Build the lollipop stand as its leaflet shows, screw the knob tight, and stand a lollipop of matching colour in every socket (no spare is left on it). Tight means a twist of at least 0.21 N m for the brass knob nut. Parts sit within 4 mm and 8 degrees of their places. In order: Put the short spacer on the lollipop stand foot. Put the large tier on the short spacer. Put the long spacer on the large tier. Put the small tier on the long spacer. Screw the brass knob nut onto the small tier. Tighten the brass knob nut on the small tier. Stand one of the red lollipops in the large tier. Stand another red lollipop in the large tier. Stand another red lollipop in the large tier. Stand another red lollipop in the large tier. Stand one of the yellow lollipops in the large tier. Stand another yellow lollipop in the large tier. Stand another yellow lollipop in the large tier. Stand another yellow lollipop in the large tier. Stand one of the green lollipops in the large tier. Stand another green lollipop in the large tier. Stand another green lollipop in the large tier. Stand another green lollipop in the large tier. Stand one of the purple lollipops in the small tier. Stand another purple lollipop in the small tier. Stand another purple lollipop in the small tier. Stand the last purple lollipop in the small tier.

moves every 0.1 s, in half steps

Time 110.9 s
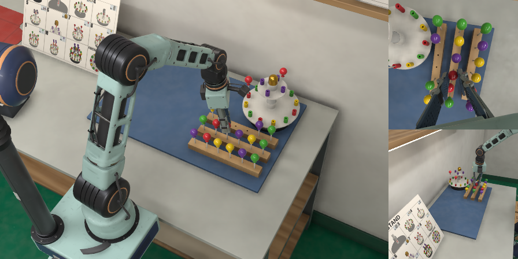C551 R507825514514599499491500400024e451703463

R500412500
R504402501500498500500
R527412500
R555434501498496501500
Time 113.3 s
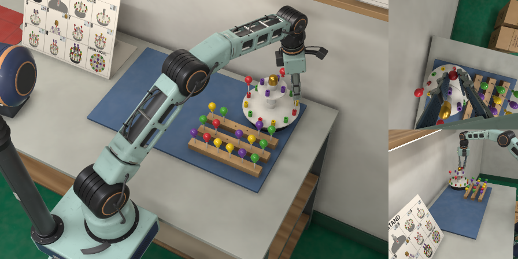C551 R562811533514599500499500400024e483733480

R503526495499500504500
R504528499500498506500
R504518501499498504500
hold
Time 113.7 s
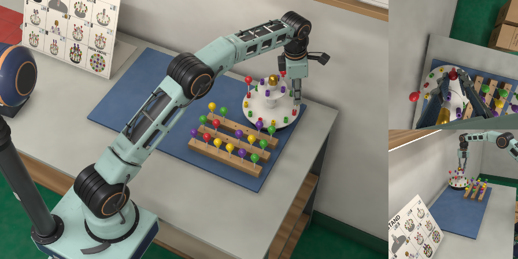C551 R563815532511599500500500400024e485736481

hold
R500502500500502500515
R500502500500502500509
hold
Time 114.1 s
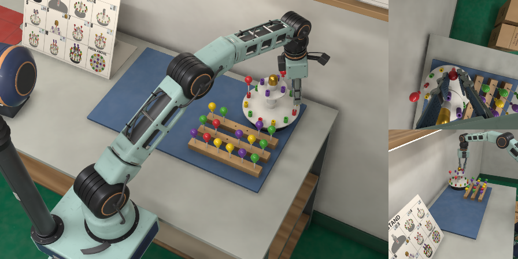C551 R563815532511599500499500400024e485736481

hold
hold
hold
hold
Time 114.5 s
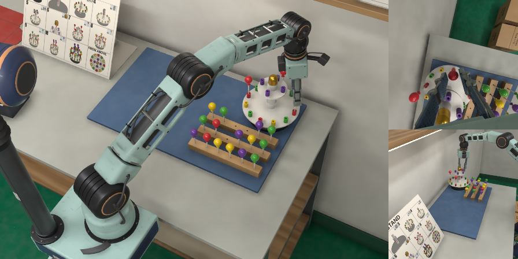C551 R563816532511599500499500400033e485736481

hold
R500494500
R500468500
R497440499500498500506
R486420496499498503500
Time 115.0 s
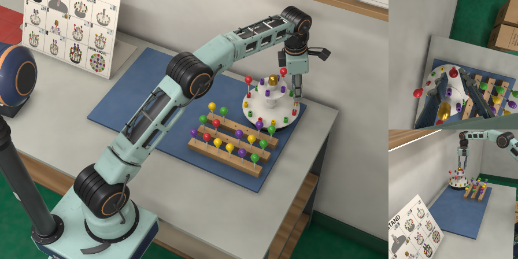C551 R563809532511599500500500400033e485735480

R468416493499498504500
R441438487499496504500
R416466481499496504500
R403490481499498504500
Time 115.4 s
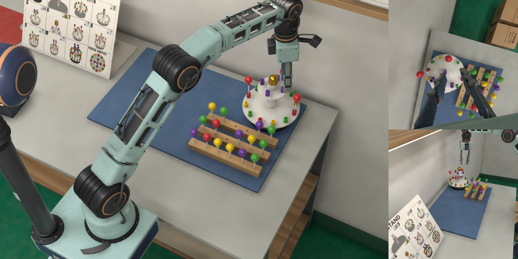C551 R551796530508600500502500400039e476723475

R403504479499498504500
R403510479500496506500
R403508479
R401508479499498504500
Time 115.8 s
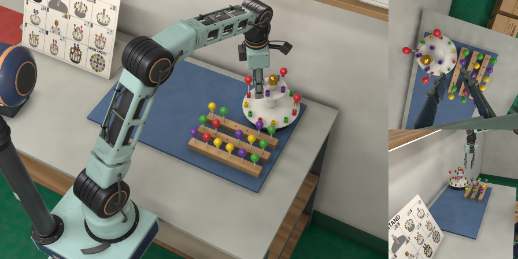C551 R529797525506600501504501400039e462709467

R401510479497498505500
R405516478498498507500
R410526481500496506500
R426546484499496504500
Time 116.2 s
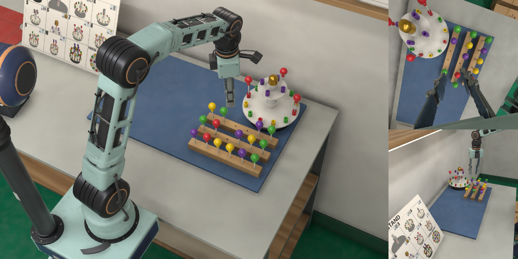C551 R510800521503600501506500400039e450702460

R444564489497498505500
R469564495499498504500
R489550497499498504500
R497526499
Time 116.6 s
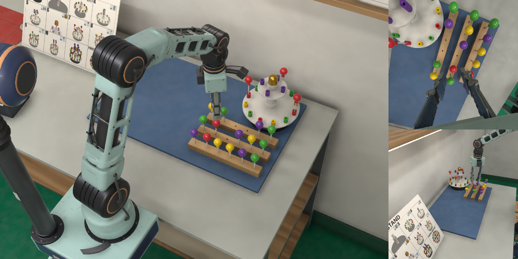C551 R500813519501600500508500400039e450702461

R500510500
hold
hold
R500526500
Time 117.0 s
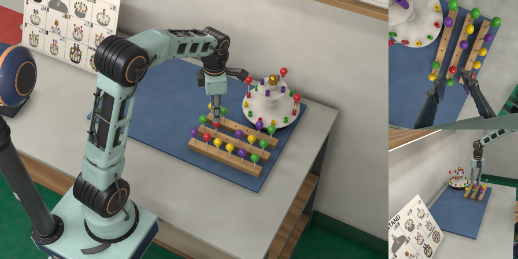C551 R500815519500600500508500400039e451703461

R499554503
R499558503e522514516
R498548501
R499526498
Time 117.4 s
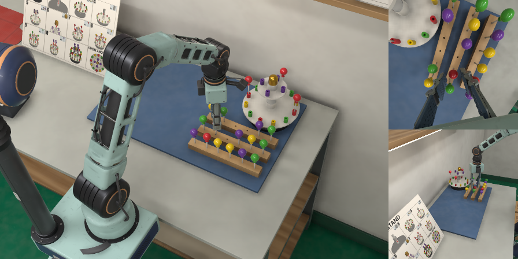C551 R499825520500600499508500400039e455705465

hold
R500500500
R500500500502500499482
hold
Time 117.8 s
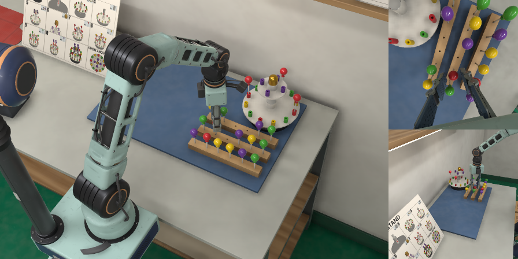C551 R499827520500600500508500400039e455706465

R500498500500500500500
hold
hold
hold
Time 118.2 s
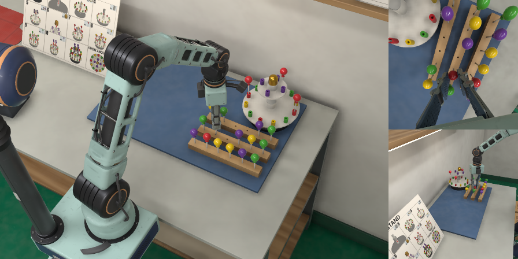C551 R499827520500600500508500400024e455706465

R502496499500500500496
R502468499
R504436501
R523420505
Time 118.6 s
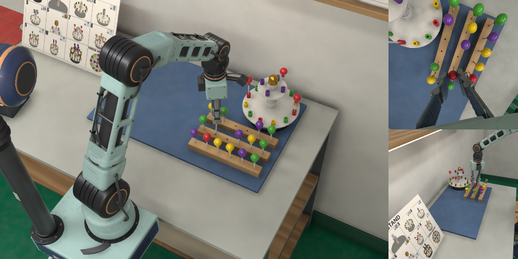C551 R500818520500600501508501400024e453704463

R549422509
R575438512
R591456515
R598464517
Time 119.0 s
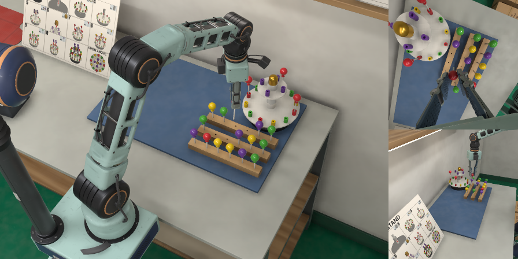C551 R517805522499600500508500400024e457706464

R598468517
R587490514
R569520511
R542538507
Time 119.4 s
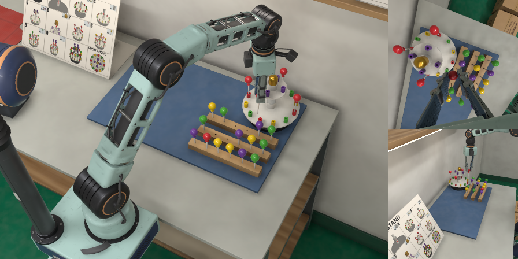C551 R533803525499600500508500400024e469714470

R514542504
R500526500
hold
R500500500
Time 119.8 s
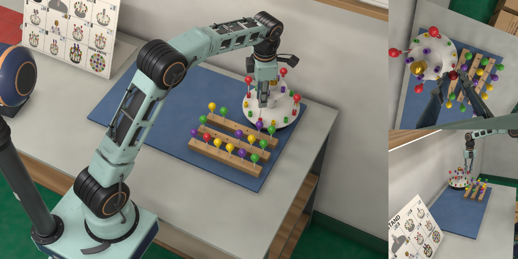C551 R535809525500600500508500400024e471716471

hold
R498502501
R497506499501500496500
R497512499503500491500
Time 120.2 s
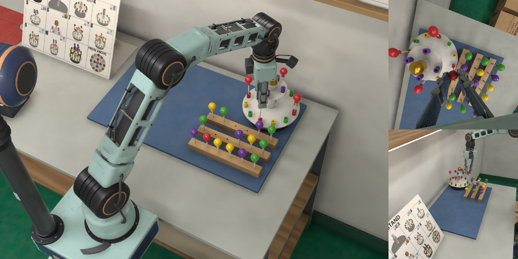C551 R535810525502600501508501400024e470716471

R497518499503500491500
R499520498503500495500
R497522497504500494500
R496522495506500494500
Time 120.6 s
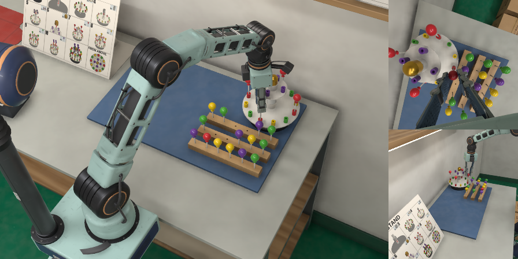C551 R534815525507600504508503400024e468713470

hold
R499506498
hold
R500506500500500500500
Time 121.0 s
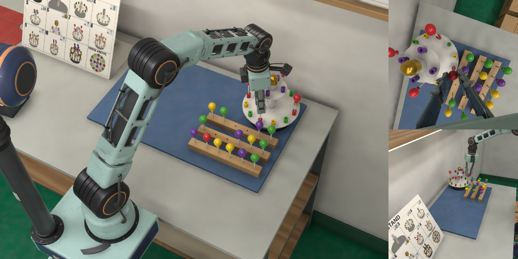C551 R534815524508600505508505400024e467712469

hold
hold
R500500500
hold
hold
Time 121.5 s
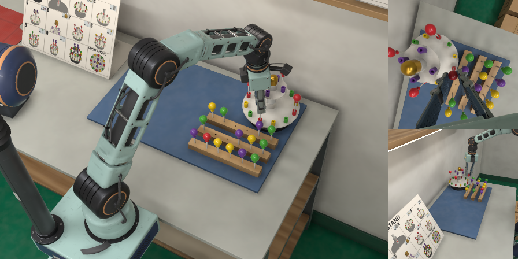C551 R534815524508600505508505400024e466712469

hold
R500502500500500500514
R500502500500500500509
hold
hold
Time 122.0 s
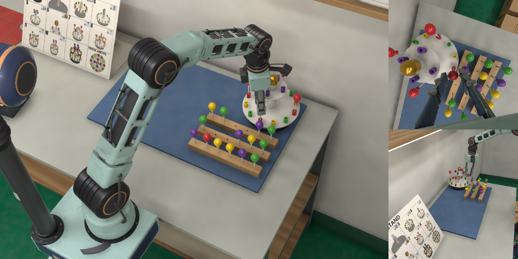C551 R534816524508600505508505400033e467712469

R500496500
R500474500
R497446499499504498506
R473440507498512494500
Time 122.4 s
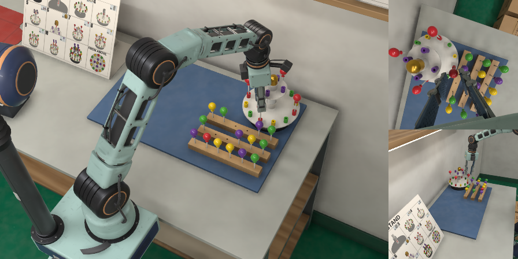C551 R534810524509599505507504400035e465711467

R443450518497522490500
R417478529494526489500
R405502531494524489500
R403514531495522491500
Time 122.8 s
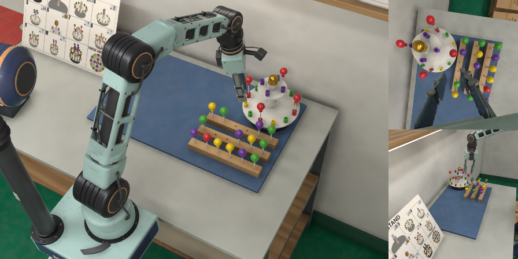C551 R517804530517599500490502400039e452705468

R401516532497524490500
R404522533497524490500
R411530529496524493500
R437540520496520493500
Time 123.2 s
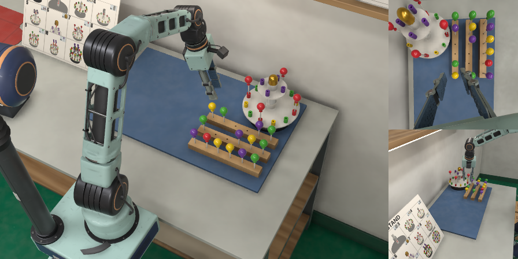C551 R496809537523597494472500404039e442705472

R471544509498514494500
R490532503499510498500
R498512501500504500500
hold
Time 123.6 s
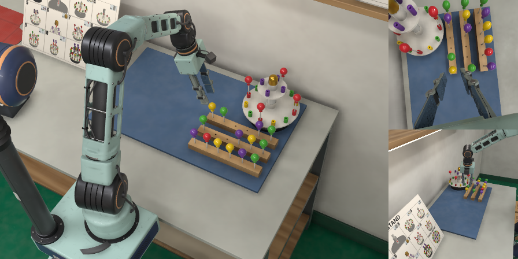C551 R493816538526596490465500406039e440707476

hold
R508528499
R514556498
R515560495
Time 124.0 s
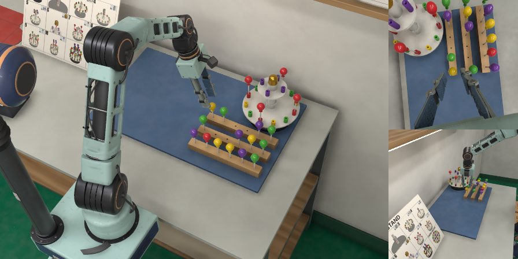C551 R494820538526596490465500406039e441709478

R513546496
R508524498
R502508499
hold
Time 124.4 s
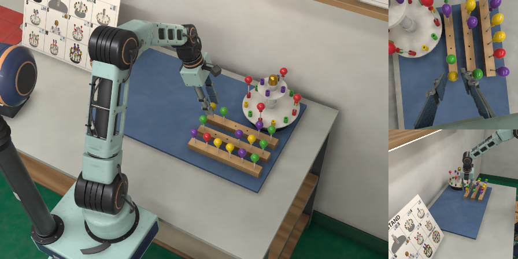C551 R496828537525596490465500406039e443711481

R500500500500500500482
hold
hold
hold
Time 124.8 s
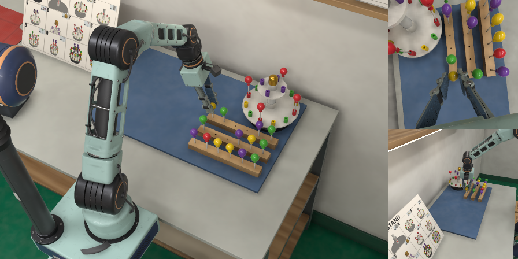C551 R496828537525596490465500406024e443711481

R500494500
R500468500
R502442506500498500496
R514440531500490500500
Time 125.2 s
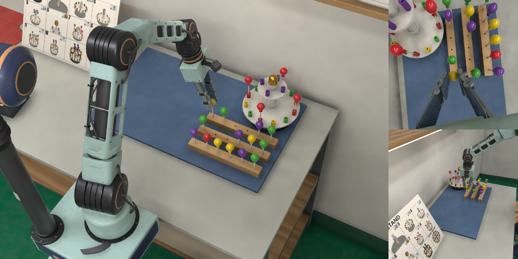C551 R496821538526596491466500406024e442709478

R528452560500482500500
R540468578498478501500
R550474583500478500500
R562478577502478499500
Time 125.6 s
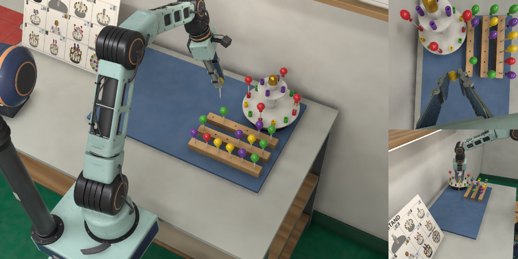C551 R504812553526596494480499402023e447715485

R571478565502476499500
R583476549502476499500
R591476534501476497500
R596478517502476499500
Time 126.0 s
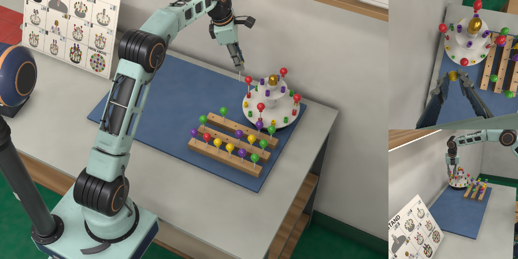C551 R522807564527596499499499400023e458725492

R596480505502478499500
R589490497502480499500
R577504492501480497500
R545524496501488497500
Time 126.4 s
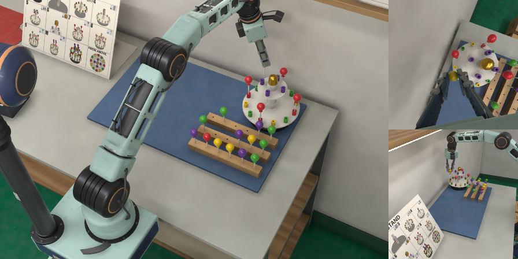C551 R542805564526596504515500401023e470733492

R516534499
R500524500500498500500
hold
hold
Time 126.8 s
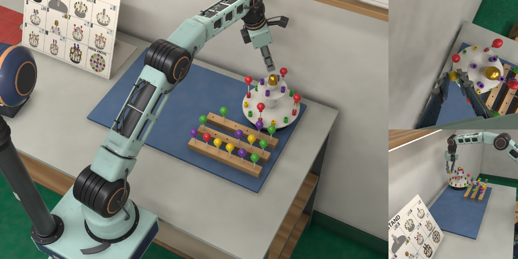C551 R544810564527596504517500401023e472734492

hold
R504508499499500498500
R506514498497500497500
R504520499495500497500
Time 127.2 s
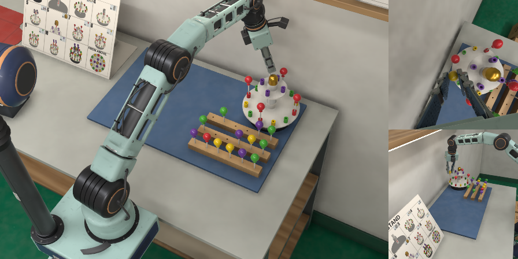C551 R544811563528596504517499401023e472735492

R499520503493500498500
R498522507493500498500
R498518507493500498500
R499510504
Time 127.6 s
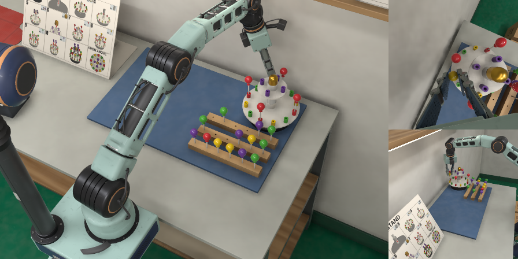C551 R544815564529596499517494402023e472740496

hold
hold
R500502500500500500515
R500502500500500500509
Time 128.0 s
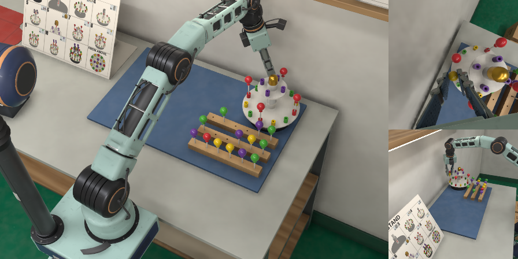C551 R544816564529596498517493402023e472740496

hold
hold
R501482502
R501454504
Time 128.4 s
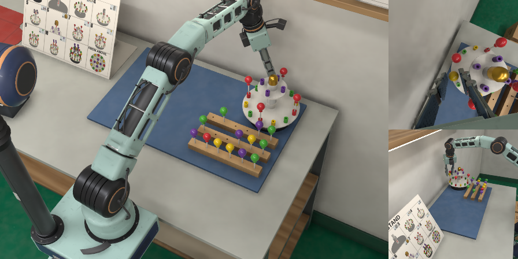C551 R544815564529596498517493402033e472740496

R497430497503502501500
R491416484503504501500
R482422464505504503507
R470444440507504502500e472404431
